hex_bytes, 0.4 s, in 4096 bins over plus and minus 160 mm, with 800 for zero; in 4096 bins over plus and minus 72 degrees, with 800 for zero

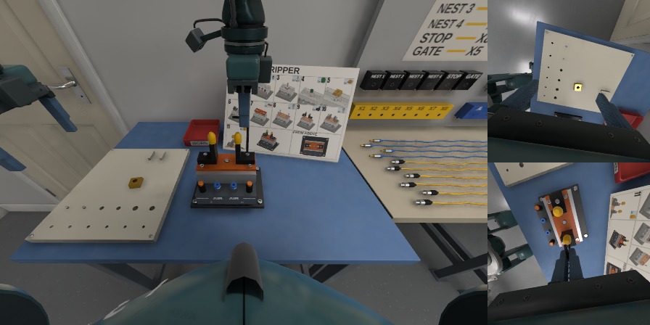R 1 168 313, 0 100 0, 5 0 100, 4. L -385 186 255, 0 100 1, -1 -1 100, 110. Base. Head 0 43. Camera 1245, 0 68 73, 100 0 0

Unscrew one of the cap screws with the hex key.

7E084E7FF802800D94FFF800800800800800800000800800800800800
